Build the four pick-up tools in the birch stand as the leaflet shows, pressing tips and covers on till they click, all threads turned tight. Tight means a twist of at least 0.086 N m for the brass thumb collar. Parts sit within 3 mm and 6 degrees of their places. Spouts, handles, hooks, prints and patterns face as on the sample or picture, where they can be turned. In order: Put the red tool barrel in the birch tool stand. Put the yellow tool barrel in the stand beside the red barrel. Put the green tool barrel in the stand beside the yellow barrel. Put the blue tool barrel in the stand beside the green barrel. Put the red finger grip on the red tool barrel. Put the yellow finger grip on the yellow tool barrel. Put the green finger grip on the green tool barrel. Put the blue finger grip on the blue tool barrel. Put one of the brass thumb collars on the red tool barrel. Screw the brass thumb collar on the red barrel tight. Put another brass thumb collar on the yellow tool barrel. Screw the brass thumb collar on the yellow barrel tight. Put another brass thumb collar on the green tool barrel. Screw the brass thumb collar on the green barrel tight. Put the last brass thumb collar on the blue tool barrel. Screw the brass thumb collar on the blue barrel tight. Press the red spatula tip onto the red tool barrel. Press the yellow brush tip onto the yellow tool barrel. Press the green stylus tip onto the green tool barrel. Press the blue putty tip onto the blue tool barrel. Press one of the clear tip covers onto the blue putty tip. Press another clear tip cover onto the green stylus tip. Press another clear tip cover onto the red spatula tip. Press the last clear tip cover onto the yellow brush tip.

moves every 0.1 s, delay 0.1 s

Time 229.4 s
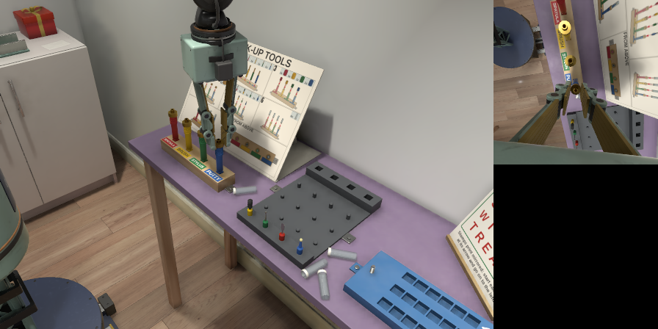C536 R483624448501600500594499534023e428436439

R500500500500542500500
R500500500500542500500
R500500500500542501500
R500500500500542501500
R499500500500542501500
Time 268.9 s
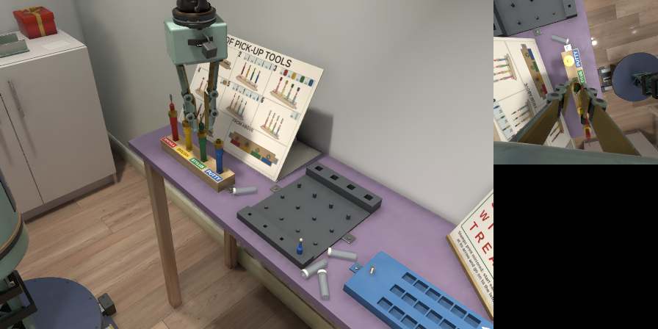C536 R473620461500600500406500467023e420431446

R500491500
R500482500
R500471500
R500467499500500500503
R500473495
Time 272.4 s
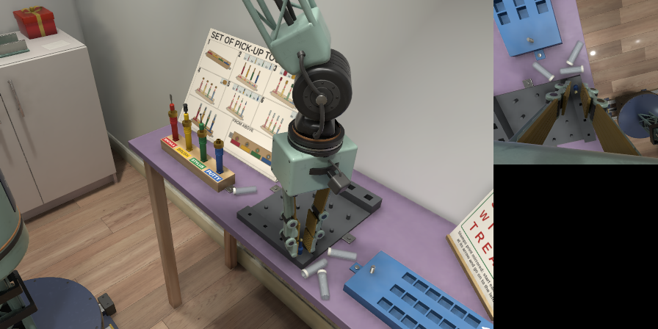C536 R527646386500600500406500467026e458467398

hold
hold
R500500500500501500474
hold
R500500500500500500500
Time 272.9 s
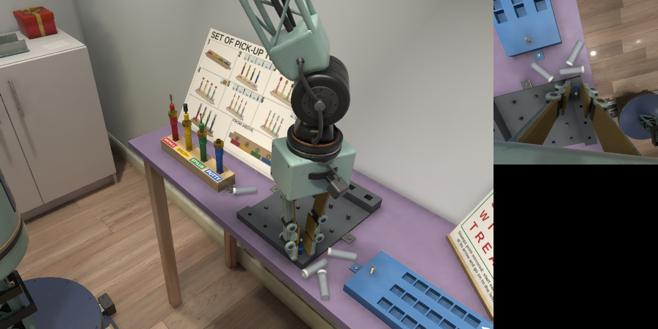C536 R527648386500600500406500467026e459468398

hold
hold
hold
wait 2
R500493500
R498486502
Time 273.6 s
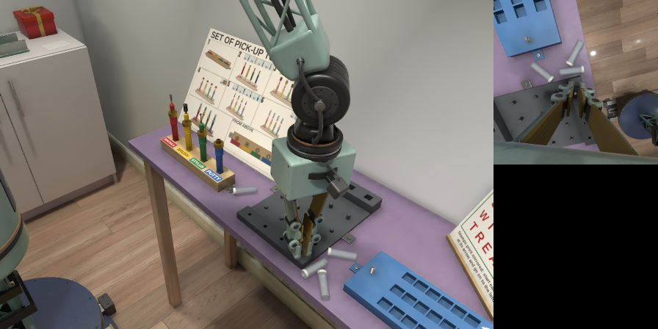C536 R527648386500600500406500467011e459468398

R492479510
R486477521
R478477531
R474479538
R471481541
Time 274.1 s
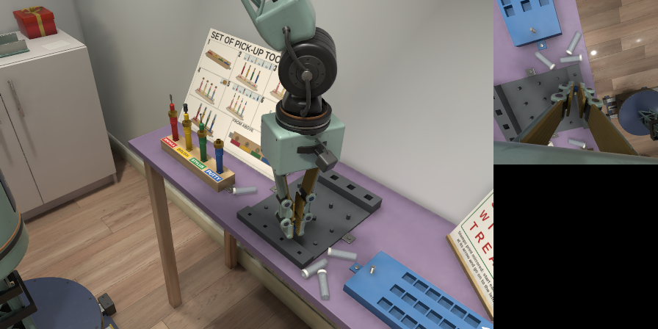C536 R522638393501600500406501467011e452458404

R471481542
R471481541
R471482542
R471482542
R471481542
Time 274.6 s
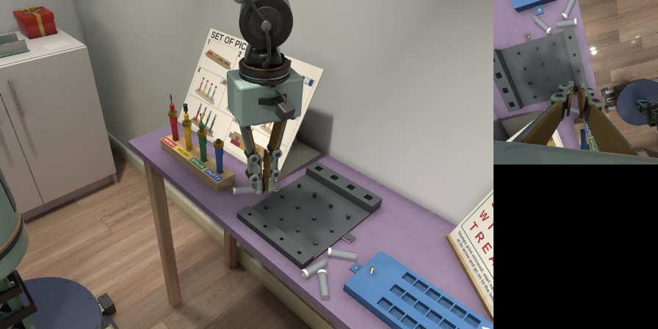C536 R507628415502600499406501467011e441445418

R471481541
R471482541
R472483540
R474484538
R478488533
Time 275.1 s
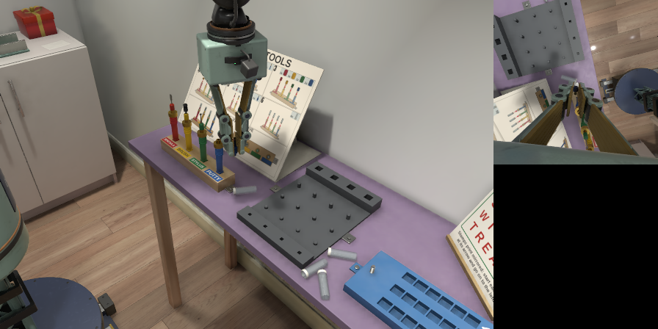C536 R492619436502600499406501467011e427434431

R482492526
R488499517
R493503510
R497504505
hold
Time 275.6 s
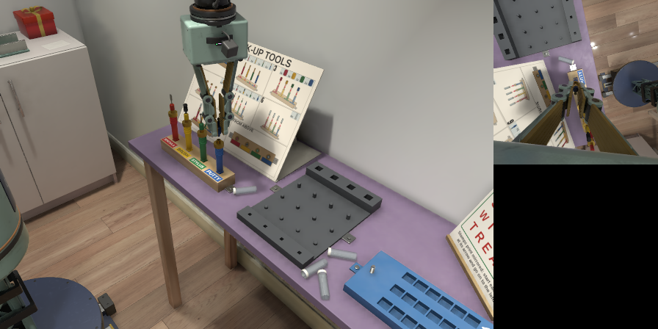C536 R484616448501600499406500467011e421431438

hold
hold
R500503500500500498500
R500505500499500497500
R500507501499500497500
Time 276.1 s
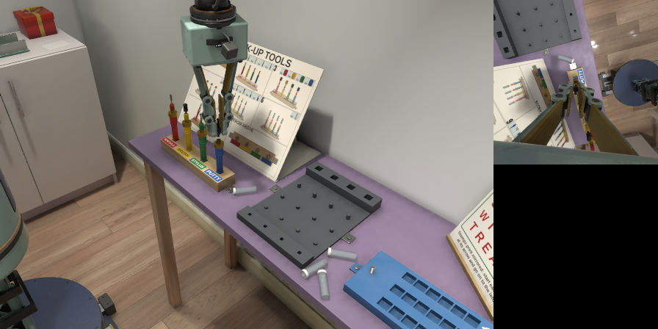C536 R483616448501600500406501467011e422431438

R500507500
R500507500
R500507500
R500508500
R500510500
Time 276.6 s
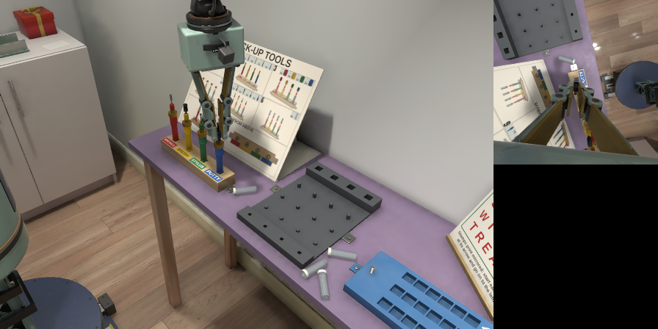C536 R483619449503600499406503467011e423432439

R499510500
R500510500
hold
hold
R500505500
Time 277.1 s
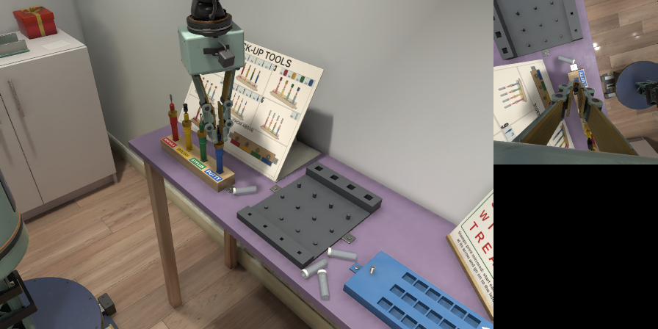C536 R483621449503600499406503467011e424433439

R500501500
R500498500
R500496500
hold
hold
hold
